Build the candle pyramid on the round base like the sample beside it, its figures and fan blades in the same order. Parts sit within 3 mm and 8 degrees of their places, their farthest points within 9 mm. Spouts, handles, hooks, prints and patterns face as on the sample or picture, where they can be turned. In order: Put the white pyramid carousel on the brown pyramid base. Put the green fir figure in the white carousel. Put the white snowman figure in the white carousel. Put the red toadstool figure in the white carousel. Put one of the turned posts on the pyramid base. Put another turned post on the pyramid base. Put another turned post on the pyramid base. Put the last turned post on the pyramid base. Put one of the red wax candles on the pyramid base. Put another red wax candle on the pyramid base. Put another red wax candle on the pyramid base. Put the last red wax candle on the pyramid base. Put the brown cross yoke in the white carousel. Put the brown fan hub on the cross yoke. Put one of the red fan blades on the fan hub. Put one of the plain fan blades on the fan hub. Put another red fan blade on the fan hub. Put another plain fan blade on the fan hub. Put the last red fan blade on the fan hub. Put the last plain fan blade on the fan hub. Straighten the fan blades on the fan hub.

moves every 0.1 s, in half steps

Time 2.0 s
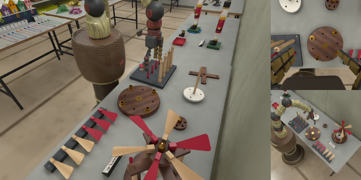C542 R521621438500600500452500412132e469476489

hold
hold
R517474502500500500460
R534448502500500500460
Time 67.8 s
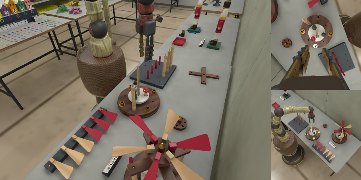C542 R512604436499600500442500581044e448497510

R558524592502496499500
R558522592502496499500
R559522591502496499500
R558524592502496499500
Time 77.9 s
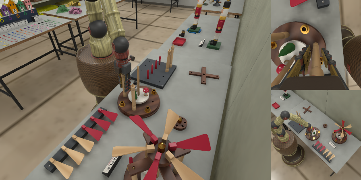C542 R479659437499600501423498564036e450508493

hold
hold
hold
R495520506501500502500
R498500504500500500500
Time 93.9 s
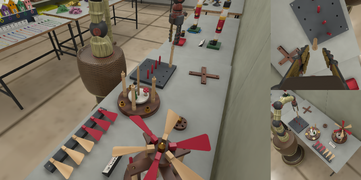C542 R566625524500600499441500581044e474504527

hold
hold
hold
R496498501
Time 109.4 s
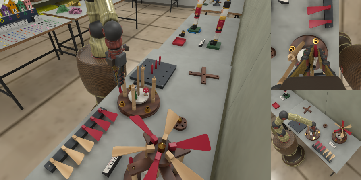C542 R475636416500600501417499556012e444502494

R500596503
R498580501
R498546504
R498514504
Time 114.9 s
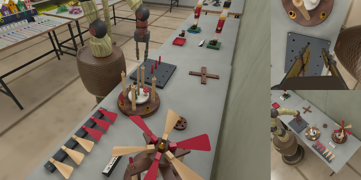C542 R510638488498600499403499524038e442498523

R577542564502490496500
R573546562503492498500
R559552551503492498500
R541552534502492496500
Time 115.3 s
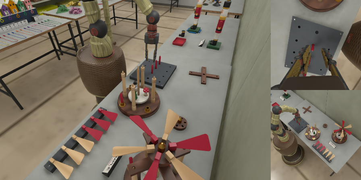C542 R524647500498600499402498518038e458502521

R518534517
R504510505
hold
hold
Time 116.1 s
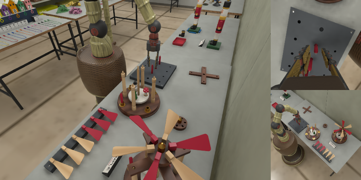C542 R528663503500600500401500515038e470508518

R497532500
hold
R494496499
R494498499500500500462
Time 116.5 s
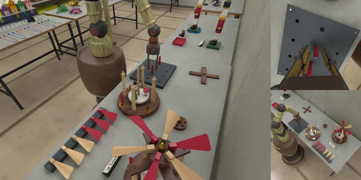C542 R528668503500600500401500515038e473510517

R499498498
hold
hold
hold
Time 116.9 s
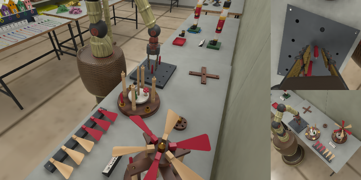C542 R528668502500600500401500515034e473510517

hold
hold
hold
hold
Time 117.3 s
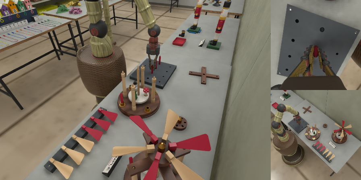C542 R528668502500600500401500515013e473510517

hold
hold
hold
hold
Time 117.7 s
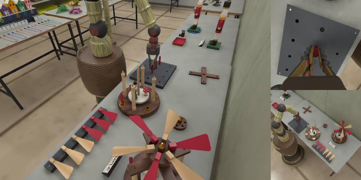C542 R528668502500600500401500515012e473510517

hold
R497482500
R497468500
R497460500
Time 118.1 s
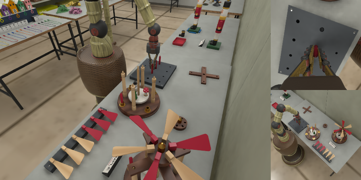C542 R528665502500600500401500515012e470509518

R496456495
R495438476
R491424452
R488422429
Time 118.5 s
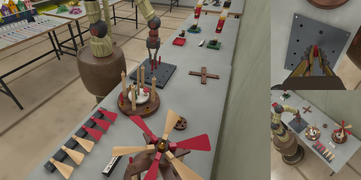C542 R527652498501600500401500515012e461504518

R484430414
R484436407498498501500
R485438405
R485440405498498501500
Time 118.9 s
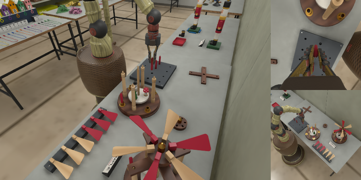C542 R524638479501600501401501514012e454500516

R483440405
R481440403
R483440402
R484440404498498501500
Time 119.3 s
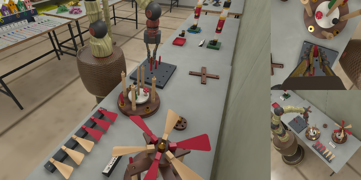C542 R521626458501600501401501514012e452499512

R484440404
R484440404
R484440407498498501500
R484440407
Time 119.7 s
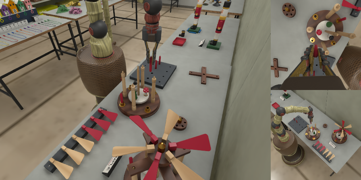C542 R518613438501600502401500512012e453499506

R484440407
R483444405
R483454405498498501500
R485488408
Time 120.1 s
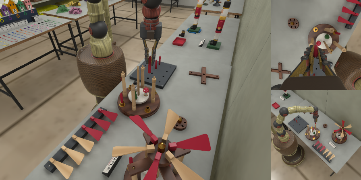C542 R516603420500600502401500512012e455501496

R487526417497498500500
R490570444
R495596476
R498608497
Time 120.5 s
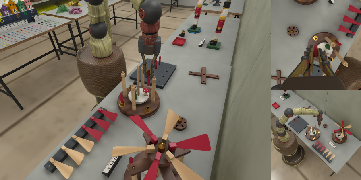C542 R513615403500600502401500511012e460507485

R499608506497498500500
R499610506
R499608506
R499598506
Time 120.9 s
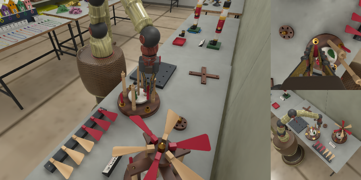C542 R513638403500600501400500510012e464513478

R499582506
R499544506
R499512506
hold
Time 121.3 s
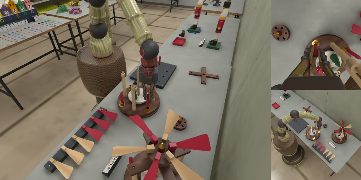C542 R513650404500600500400500510012e467517474

hold
hold
hold
hold
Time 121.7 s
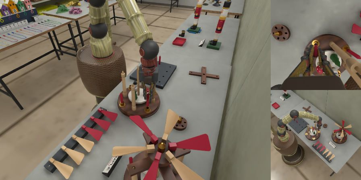C542 R513650404500600500400500510012e467518474

R501496504
hold
R500496503
hold
hold
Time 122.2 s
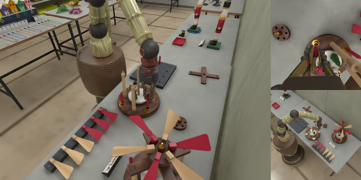C542 R514650404500600500400500510012e467518474

R500508503
R500520503
R498522504
R498516501
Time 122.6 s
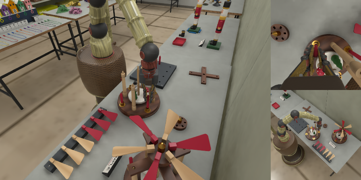C542 R514654404500600501400500510012e468519473

R497514502
R498516504
R498522504
R498524504
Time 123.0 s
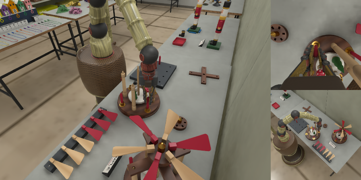C542 R513657404500600500400500510012e468521471

R498528507
R496528508501500502500
R496522508
hold
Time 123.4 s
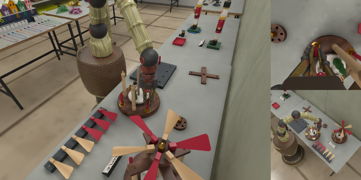C542 R513660404500600500400500510012e469522470

hold
R498506504
R500498503500500500513
R500496503
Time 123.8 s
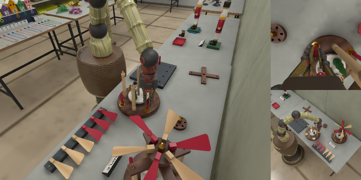C542 R514660404500600500400500510012e469522470

hold
hold
hold
hold
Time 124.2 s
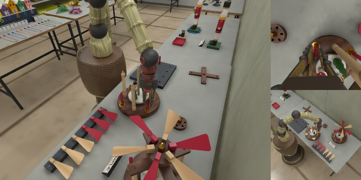C542 R514660404500600500400500510022e469522470

hold
hold
R498492501
R498478501
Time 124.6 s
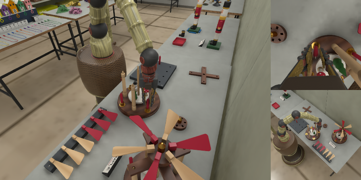C542 R513659404500600500400500510025e469522471

R500456503500500500513
R500424503500498500500
R498398504500496500500
R498388504500496500500
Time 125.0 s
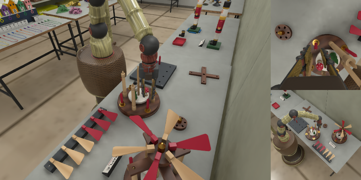C542 R513642404501600500400501508035e465515476

R498388504501496502500
R500390507501496502500
R505392516500494500500
R510408546500492500500
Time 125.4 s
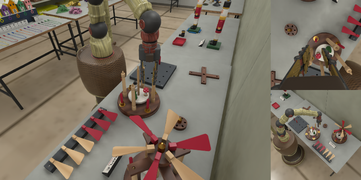C542 R514622405500600500400500505038e460507485

R514430575501492502500
R517468595501492502500
R519502604500492500500
R520524605502492499500
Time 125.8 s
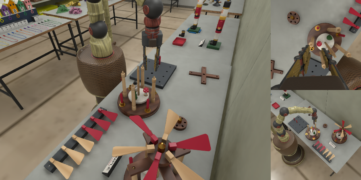C542 R518615427500600499400500498038e456501498

R522530604503492500500
R521532603503492500500
R519534604502492499500
R519532604502492499500
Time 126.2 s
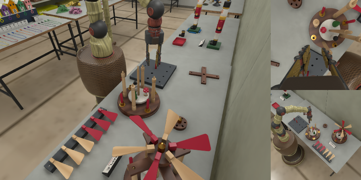C542 R523623449500600499400500492038e454500507

R519532604502494499500
R518532602502494499500
R518532602502492499500
R518532602503492500500
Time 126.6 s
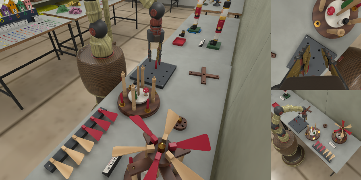C542 R527630471500600499401500487038e454499514

R519532601502492499500
R519534601502492499500
R518534602503494498500
R519532601503494498500
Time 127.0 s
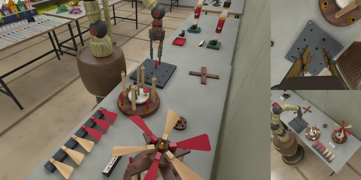C542 R531638493500600499402500482038e456500519

R519532601503492500500
R518538599503492500500
R519542594503494498500
R514550575503494498500
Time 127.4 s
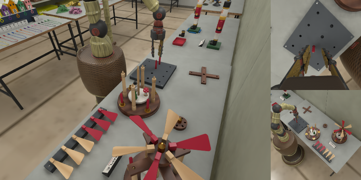C542 R536647514500600499403499476038e462502524

R510550553503494498500
R505532526
hold
R497496500502500499500
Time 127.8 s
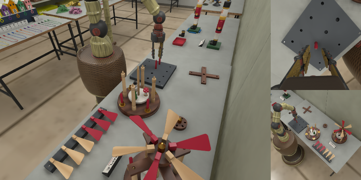C542 R537653519500600500403500474038e467505525

hold
R499502498
R499530496
R498558494
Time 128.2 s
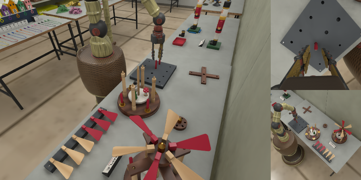C542 R537657519500600500403500474038e469506525

R498568494
R498558497
R497532500
R496508501
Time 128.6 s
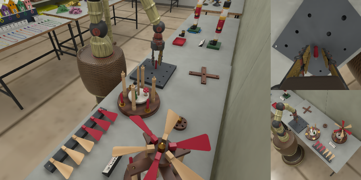C542 R537668518500600500403500474038e478512524

hold
R497496500500500500462
R499496498500500500500
hold
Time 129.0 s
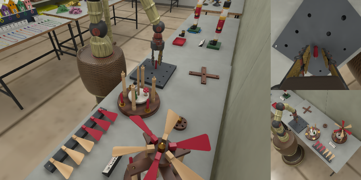C542 R537668518500600500403500474037e478512524

hold
hold
hold
hold
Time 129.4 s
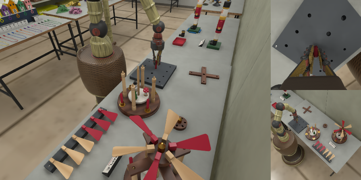C542 R537668518500600500403500474013e478512524

R497498500
hold
hold
hold
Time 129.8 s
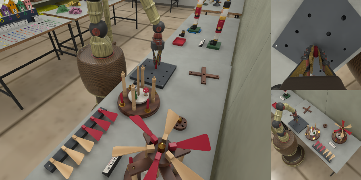C542 R537668518500600500403500474013e478512524

hold
hold
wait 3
R496498498
hold
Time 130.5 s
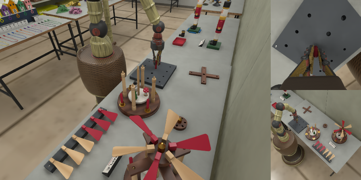C542 R537668518500600500403500474012e478512524

R496498498
hold
hold
R497484500
R497468500
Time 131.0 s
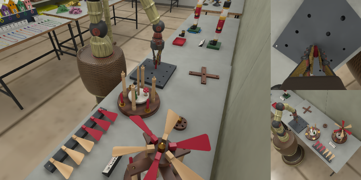C542 R537666518500600500403500474012e477511524

R496458498
R495454496
R485440484
R474426467
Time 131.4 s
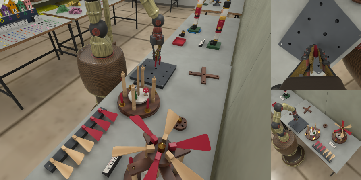C542 R535655516500600500403500474012e469506524

R456434446
R441454427
R434474417498498501500
R434486414
